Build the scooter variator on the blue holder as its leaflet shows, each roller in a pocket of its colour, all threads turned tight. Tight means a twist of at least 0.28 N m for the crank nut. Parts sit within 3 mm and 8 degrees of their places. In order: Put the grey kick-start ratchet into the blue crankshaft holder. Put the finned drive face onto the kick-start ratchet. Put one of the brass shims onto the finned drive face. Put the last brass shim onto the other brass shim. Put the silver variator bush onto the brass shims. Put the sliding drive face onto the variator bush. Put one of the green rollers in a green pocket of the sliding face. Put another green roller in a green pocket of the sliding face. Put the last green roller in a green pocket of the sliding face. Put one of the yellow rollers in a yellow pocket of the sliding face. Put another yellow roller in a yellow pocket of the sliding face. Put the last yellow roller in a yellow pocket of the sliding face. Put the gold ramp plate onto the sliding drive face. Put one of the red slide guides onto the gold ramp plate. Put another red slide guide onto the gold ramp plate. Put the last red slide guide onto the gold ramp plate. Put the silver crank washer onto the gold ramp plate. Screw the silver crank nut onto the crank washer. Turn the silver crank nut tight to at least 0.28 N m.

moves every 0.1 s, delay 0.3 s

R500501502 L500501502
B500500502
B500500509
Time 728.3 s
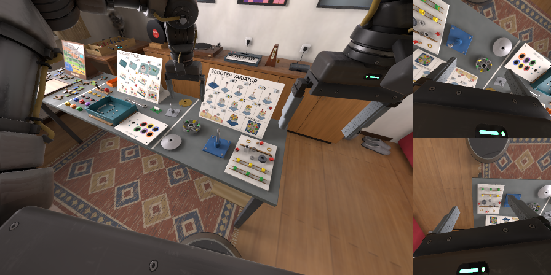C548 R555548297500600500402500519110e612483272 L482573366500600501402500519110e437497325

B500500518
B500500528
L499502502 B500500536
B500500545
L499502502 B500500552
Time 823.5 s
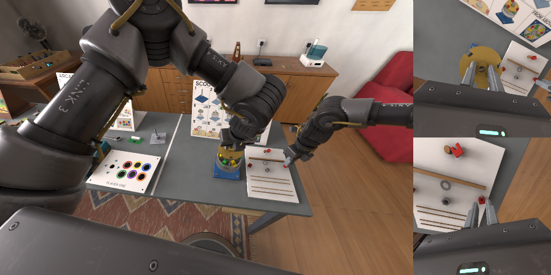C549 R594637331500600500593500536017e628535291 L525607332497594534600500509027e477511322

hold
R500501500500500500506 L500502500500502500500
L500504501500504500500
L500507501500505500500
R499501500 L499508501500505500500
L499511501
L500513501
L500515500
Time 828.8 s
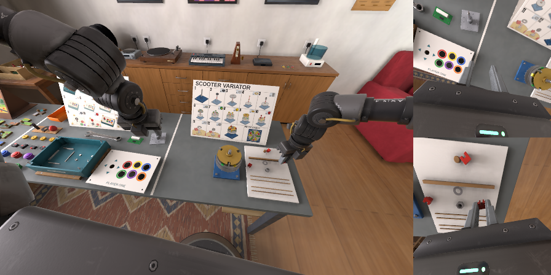C549 R582631332500600501600500505015e620533297 L453591334499594534600501502036e400497313

R443474504500543500500e456478516
R444476504500543500500e455480514
R445480504500541501500e454484512
R453488503500535501500e459486508
R468497503500523500500e472491505
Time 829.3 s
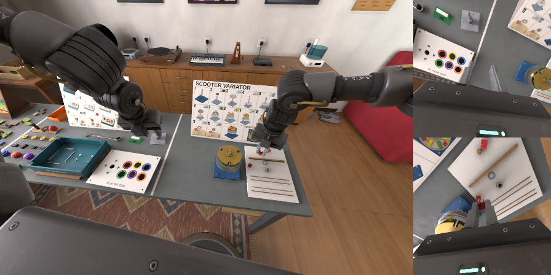C549 R552617334500600500575500434015e599524306 L453591334499594534600501502036e400497313

R484504501500512500500e485500504
R494505501500505501500e495502502
hold
R500502500
R499501500500500500500
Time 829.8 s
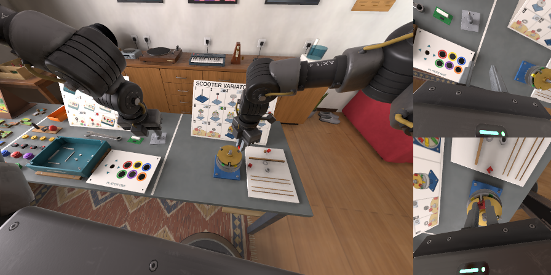C549 R535613335500600500539500408015e586522309 L453591334499594534600500502036e401497313

hold
hold
hold
R501505499506500502500
R502508499512501504500
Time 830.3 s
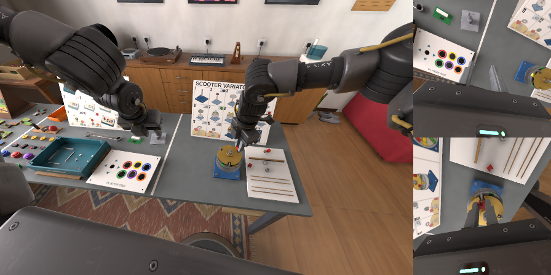C549 R535613335500600500538500407015e586522309 L453591334499594534600500502036e400497313

R502509499511501504500
R501508501507500503500
R500506501
R499504501
R500503499499500500500
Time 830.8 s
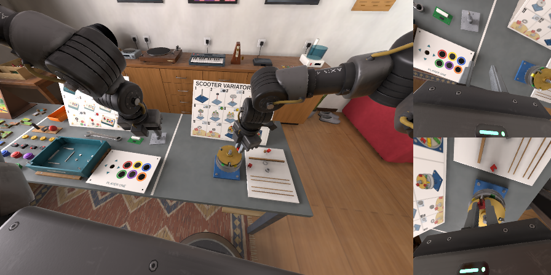C549 R535616335495599514537515408015e592524308 L452591334499594534600500502036e400497313

R501503498497500499500
R501505500491500496500
R499506503487500495500
R498505503490500496500
hold
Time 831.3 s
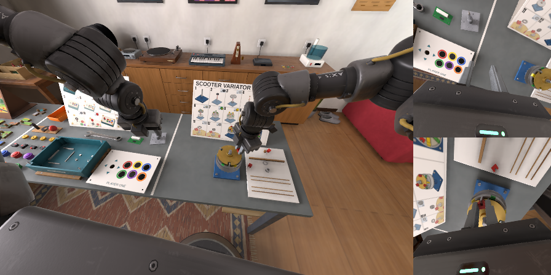C549 R535617335495599511537512408015e590525309 L453591334499594534600500502036e400497313

hold
hold
hold
hold
hold
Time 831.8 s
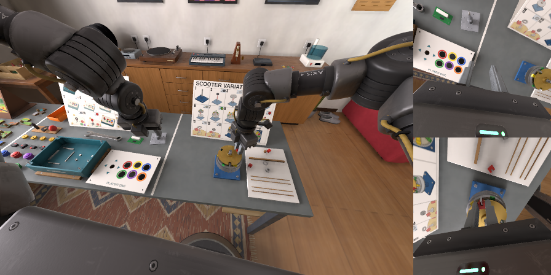C549 R535619335500600500537500407015e586526310 L453591334499594534600500502036e400497313

R499501500500500500510
R500501500500500500508
hold
hold
R499498500
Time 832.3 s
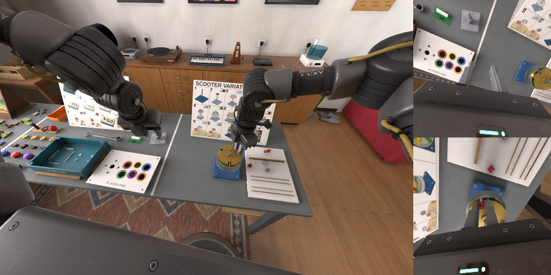C549 R535619335500600500537500407015e586526310 L453591334499594534600500502036e400497313

R499492500
R503485499500498501500
R508478498499495503500
R519485496496488508500
R532504494491479514500
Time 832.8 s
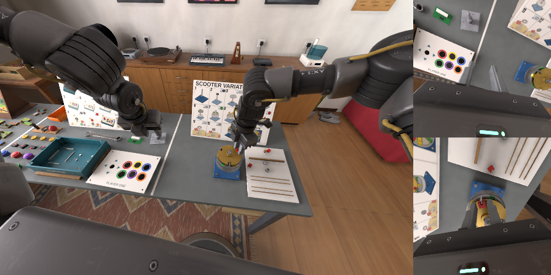C549 R535615335500600500538500408023e586524309 L453591334499594534600500502036e401497313

R538523493488474517500
R532533493487473517500e529524495
R520530494490478513500
R509521496493486508500
R503511498496493503500
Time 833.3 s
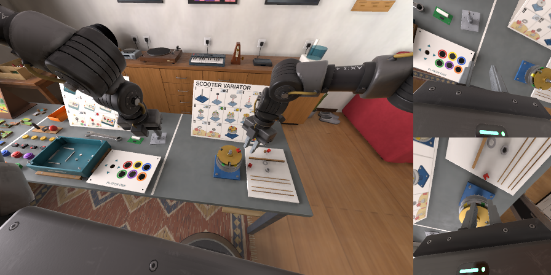C549 R548617333482597484565499424023e604529305 L452591334499594534600500502036e400497313

R501506499498497501500
R501503500
hold
hold
hold
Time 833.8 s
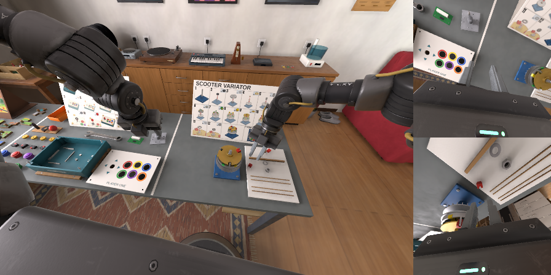C549 R552624331476593471578500438023e605533306 L453591334499594534600500502036e401497313

R499507500
R500514501
R501521501500501500500
R500525500500502500500
R499526500500502500500
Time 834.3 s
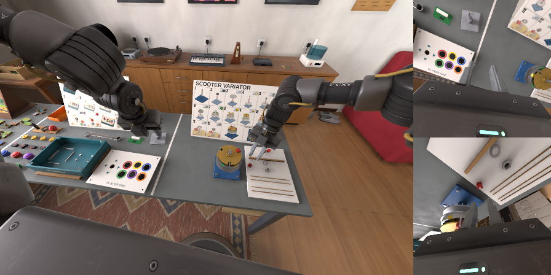C549 R552627332476593471578500437023e604535306 L453591334499594534600500502036e400497313

R499525501500502499500
R500521500
R500517500
R500510500
hold
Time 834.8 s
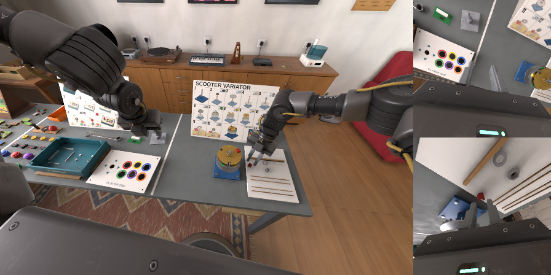C549 R552638332476593471576499435023e603544308 L453591334499594534600500502036e400497313

hold
R500501500501500500477
hold
hold
hold
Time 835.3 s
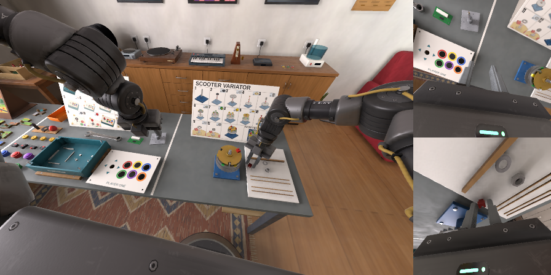C549 R552641332476593471576499435023e603545308 L453591334499594534600500502036e400497313

hold
hold
R499499500
R499492500
R500482500
R499465499
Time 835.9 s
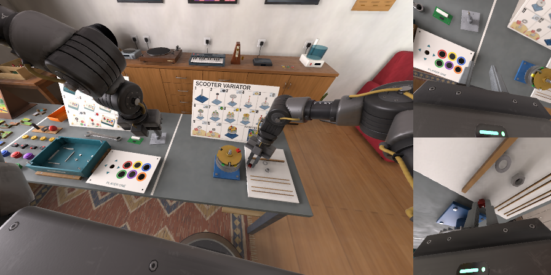C549 R552641332476593472576500435015e603545308 L453591334499594534600500502036e400497313

R495450497499498500500e501463494
R486443494499489500500e486454497
R475444490499479500500
R460456485500473500500
R450469481500473500500
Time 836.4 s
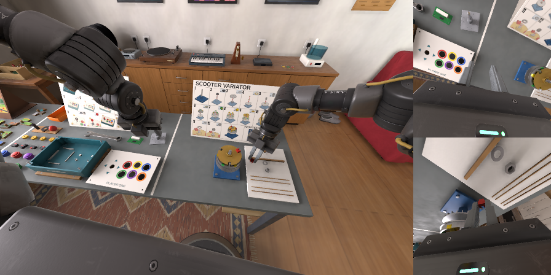C549 R551624331477593472577500437015e602531306 L453591334499594534600500502036e400497313

R448487480499474500500
R453500483499477501500
R470512489499486501500
R487516495
R498513499
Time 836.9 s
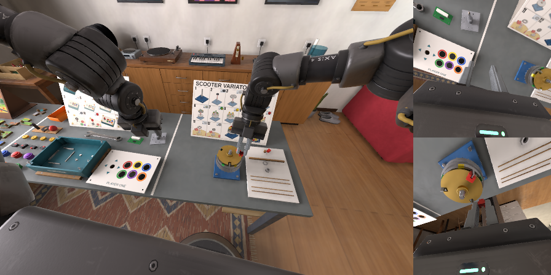C549 R527608322493593464598500481015e578519309 L453591334499594534600500502036e401497313

R501507501
R501503501501500500500
hold
hold
R500501500
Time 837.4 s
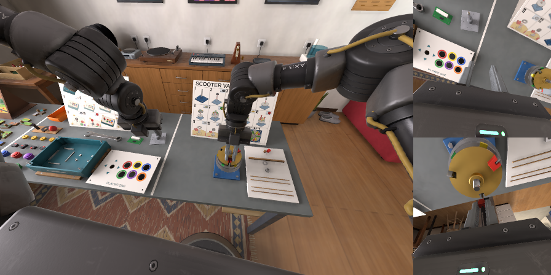C549 R523612320494593463599501486015e574522310 L452591334499594534600500502036e400497313

hold
hold
hold
hold
R501504500500498506500
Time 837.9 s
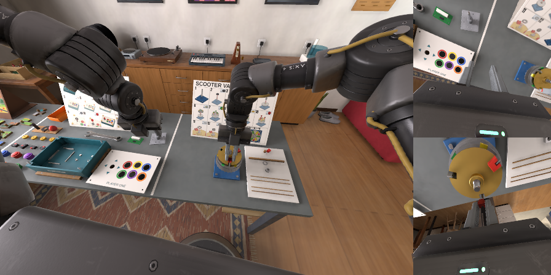C549 R524612320494593463599501486015e575522310 L453591334499594534600500502036e400497313

R503507501501497512500
R504509500501498512500
R502508500501499508500
R499507499
hold
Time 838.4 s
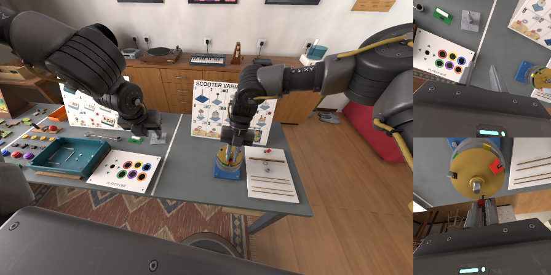C549 R525614321484592464599512488015e583525310 L453591334499594534600500502036e400497313

R499502499500500499500
R502502499499500496500
R501505500499500491500
R499506501499500486500
R497505501499500489500
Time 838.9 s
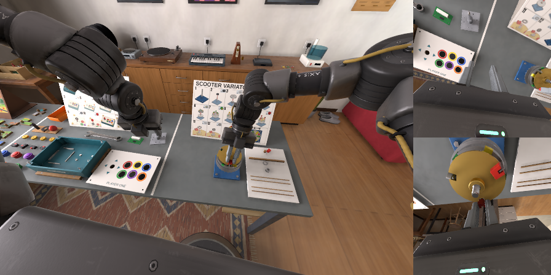C549 R525616320485592463599512489015e584527311 L453591334499594534600500502036e400497313

R498502500
hold
hold
hold
hold
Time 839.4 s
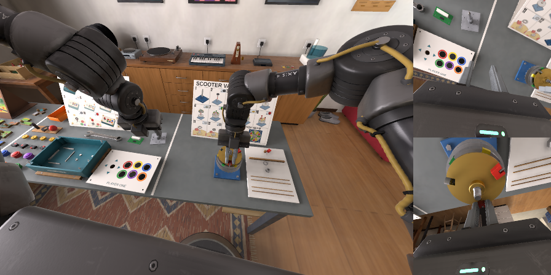C549 R524617320496593463599500489015e574525312 L453591334499594534600500502036e401497313

R499502500
hold
R500502500
hold
hold
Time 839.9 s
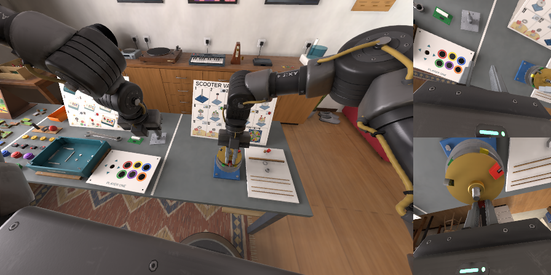C549 R524618320496593463599500489015e574526312 L453591334499594534600500502036e401497313

hold
R500501500500500500510
R500501500500500500507
hold
hold
R500497500e498493498
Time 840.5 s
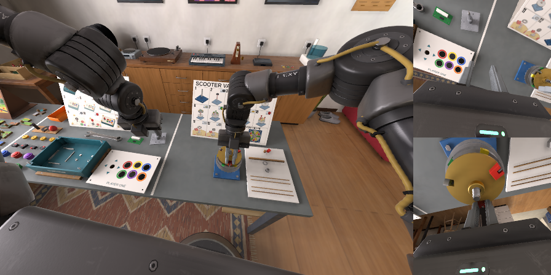C549 R524618320496593463599500489017e574526312 L453591334499594534600500502036e400497313

R500489500
R507482504501508500500
R519480511503522499500
R532487519505537498500
R543500524507548496500
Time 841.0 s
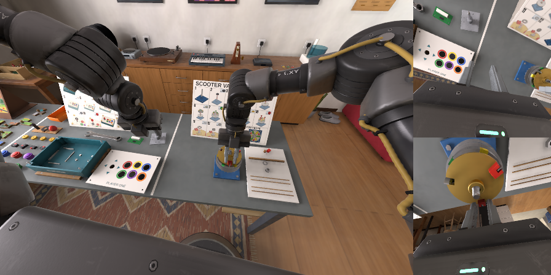C549 R525613321495593463599500485022e576522310 L453591334499594534600500502036e401497313

R548512527507554495500e560515485
R547520528506555493500e550517485
R546526527505556492500e538520488
R545529526503556491500e529522491
R546531525501557490500e519522495
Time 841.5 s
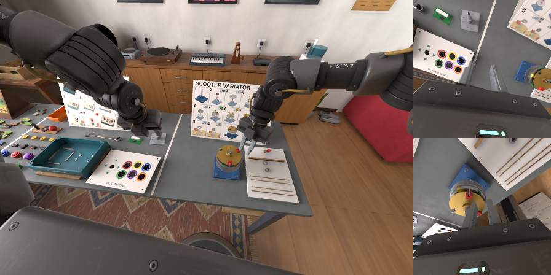C549 R543613332480597483562500422022e604527304 L452591334499594534600500502036e400497313

R547532523499556490500e509520499
R546532522498555491500
R543530520497552492500
R535525516496543493500
R524518511497530495500
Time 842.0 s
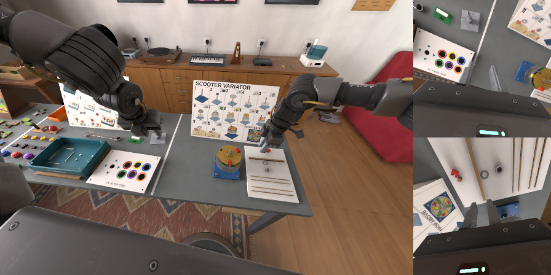C549 R570629346492600502457499410022e614539302 L453591334499594534600500502036e400497313

R512510506498517497500
R505504503
hold
R500501500500500500500
hold
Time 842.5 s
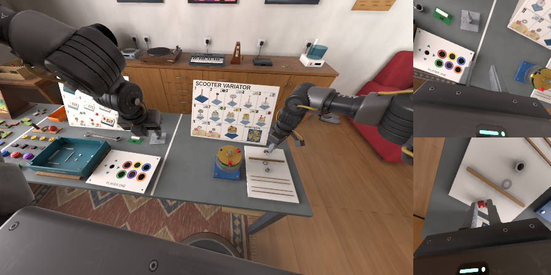C549 R582637351500600500420500440022e612546304 L453591334499594534600500502036e400497312

hold
R499506501
R499511502501500500500
R499514501
R499512501
R499508500
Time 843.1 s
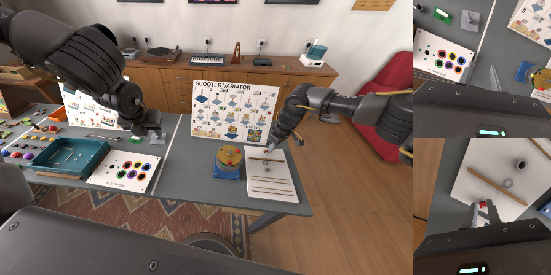C549 R582638352500600500420500441022e612547304 L453591334499594534600500502036e400497313

R500504500
hold
hold
hold
hold
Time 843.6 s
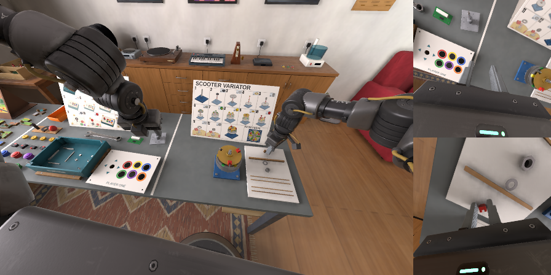C549 R582642352500600500420500441022e611550304 L453591334499594534600500502036e400497313

hold
R500500501
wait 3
R499501500500500500478
hold
hold
R500501500
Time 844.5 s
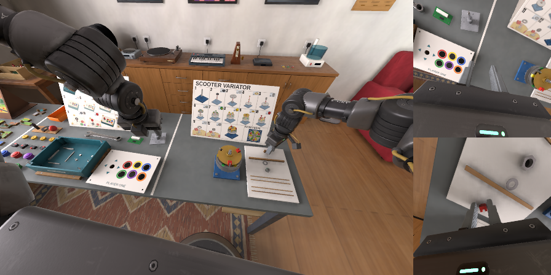C549 R582642352500600500420500441022e611550304 L453591334499594534600500502036e400497313

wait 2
R500496500
R500488500
R496475499500499500500e499477499
R488462497e495463499
R473457494500497500500e489462501
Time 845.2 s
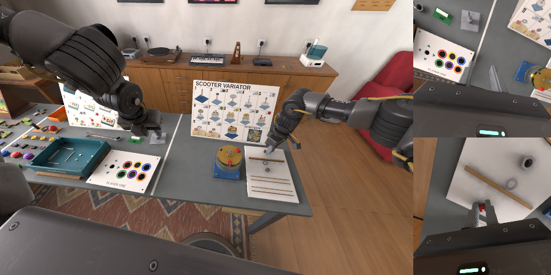C549 R582640352500600500420500441015e612548304 L453591334499594534600500502036e400497313

R456463490499494500500e478465505
R445469487499492500500e471467507
R443473487499492500500e468472507
R443474487499493500500e467477506
R442473486500492501500e461473505
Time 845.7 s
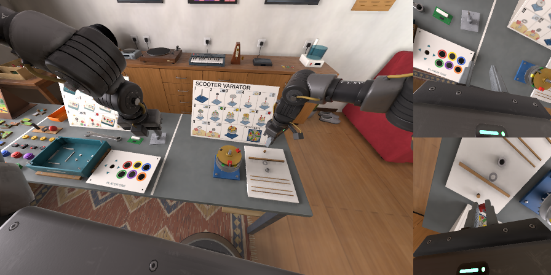C549 R568622349500600501424500436015e604530306 L453591334499594534600500502036e400497313

R442476486500492500500e458472503
R440481485500492500500e455480504
R440491486499493500500e456491505
R445503487499493501500e458500506
R460513491500494501500
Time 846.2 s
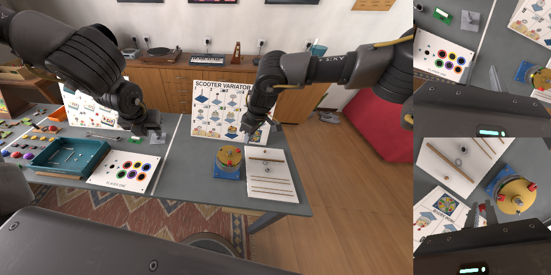C549 R538608341500600500433500425015e583518308 L453591334499594534600500502036e400497313

R480518495
R495515499
R501509500
R501504500
hold
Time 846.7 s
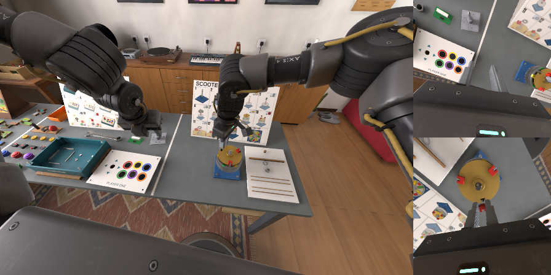C549 R518612336500600500441500419015e570522311 L453591334499594534600500502036e401498313

hold
R500502500
hold
hold
hold
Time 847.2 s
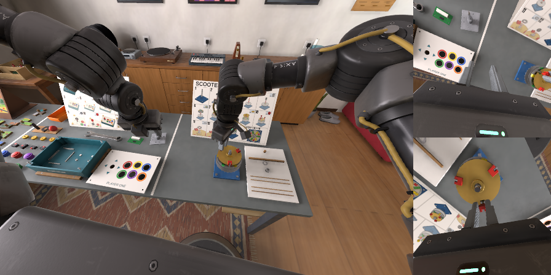C549 R518613336500600500441500420015e570522311 L453591334499594534600500502036e401497313

hold
R500503499505498496500
R501506498510497492500
R500508499510497492500
R499508500506499495500
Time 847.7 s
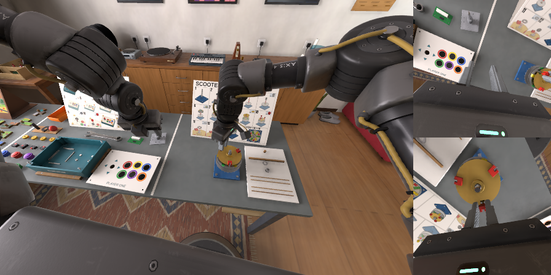C549 R518614336501600502441503419015e569522311 L453591334499594534600500502036e400497313

R500507501
R500505501
R500503499499500501500
R499502498497500502500
R500504499493500506500
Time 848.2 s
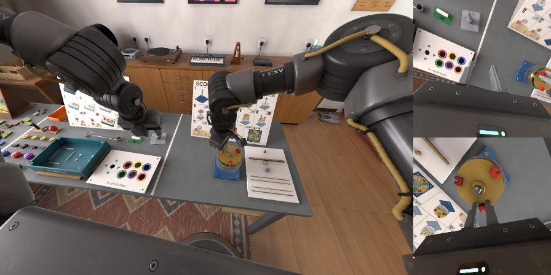C549 R518617336509599512444515419015e564522311 L453591334499594534600500502036e400497313

R501506502489500508500
R502505502492500506500
R501503501496500503500
hold
hold
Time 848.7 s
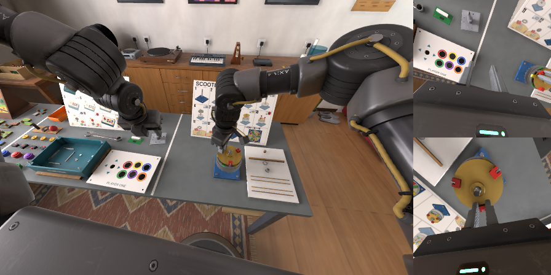C549 R518618336501600500443500418015e569526312 L453591334499594534600500502036e400497313

hold
hold
R500501501500500500517
hold
hold
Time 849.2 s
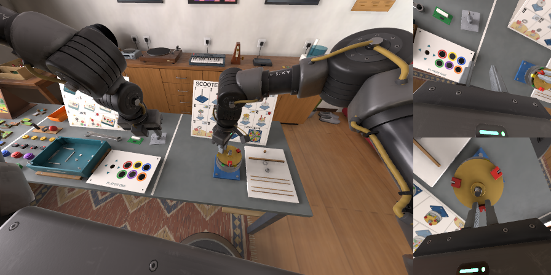C549 R518618336500600500443500418015e570526312 L453591334499594534600500502036e400497313

hold
hold
R500494499
R502486499500499500500
R514480500500487500500
R531481500500472500500e524474489
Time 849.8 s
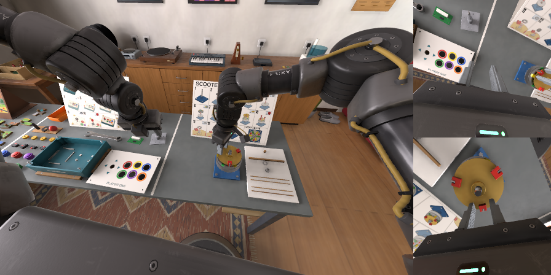C549 R518618336500600499443500418032e570526312 L453591334499594534600500502036e400498313

R547490500500458500500
R557503500500447500500
R559517500500443500500
R556527500500441500500e536501491
R550536500500442500500e529507494
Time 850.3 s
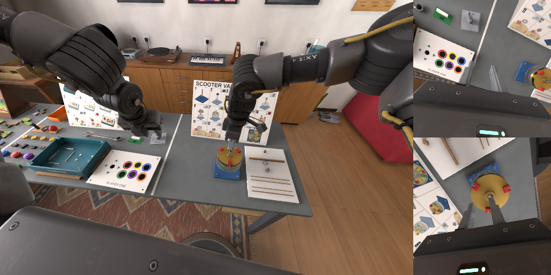C549 R533610336500600500485500401032e584516307 L453591334499594534600500502036e401498313

R547542500500442499500
R544543501500443500500e531528498
R541541501500447500500e538542497
R532533500500459500500e531536496 L501501500
R522523499501472500500e519523496
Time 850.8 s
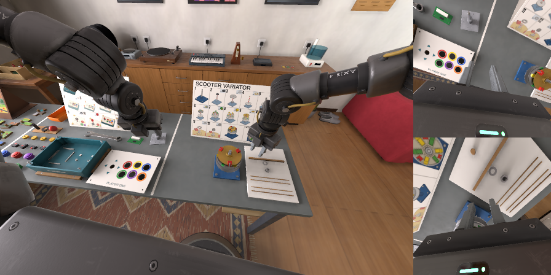C549 R560627337501600500579499439032e601523305 L453591334499594534600500502036e400498313

R510511500501485500500e511513497
Re507508498
R500501501500498499500
hold
R500501500500500500500
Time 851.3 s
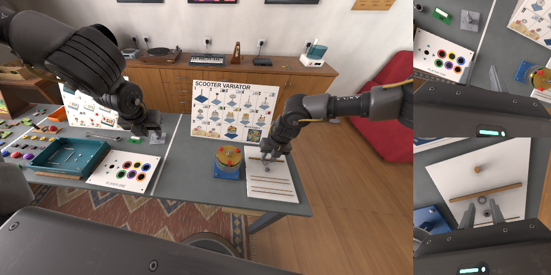C549 R572639337500600500599500489032e611536303 L453591334499594534600500502036e400497313

hold
hold
hold
R499507500
R499513500
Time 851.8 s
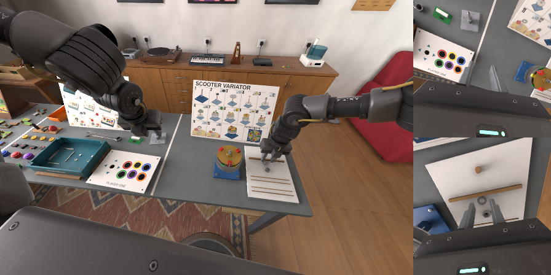C549 R572639337500600500599500490032e611536303 L453591334499594534600500502036e400497313

R500516499
R500514500
R500510499
hold
R500502500
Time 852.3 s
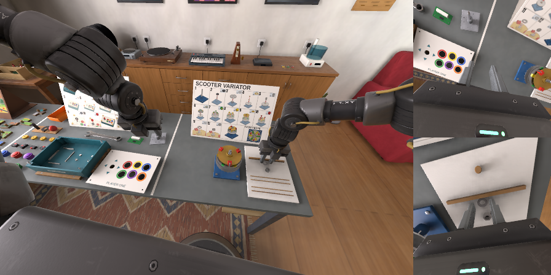C549 R572644337500600500599500490032e610540304 L453591334499594534600500502036e400497313

hold
R500502500500500500468
hold
hold
hold
hold
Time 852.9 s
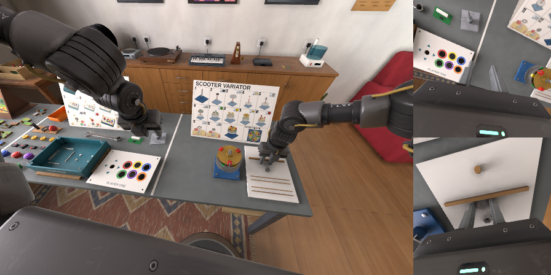C549 R572645337500600500599500490023e610540304 L453591334499594534600500502036e400497313

hold
R500501500
R499496500
R497488500
R488476499
R477466498
R467462497499500500500
